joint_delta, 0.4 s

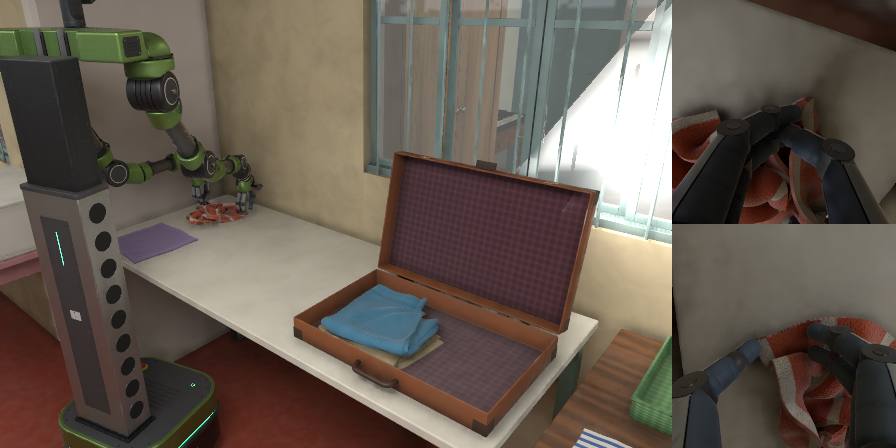R joints -14 32 48 -7 -42 -165, 690 -73 799, -4 3 -100, -100 -7 4, 42, tips 0 -30 145, 12 30 147, -12 30 147. L joints -11 18 73 -9 -51 -172, 641 131 819, 2 6 -100, 100 -9 1, 0, tips 0 -8 139, 12 7 142, -12 8 142. Torso joints 678. Base. Camera -1190 -1469 1699, 82 42 -39, 45 -89 -2

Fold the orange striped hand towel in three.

R500502492503498499458t500528490i500477494m500477494 Lt500483488i500515491m500515490 B500500500
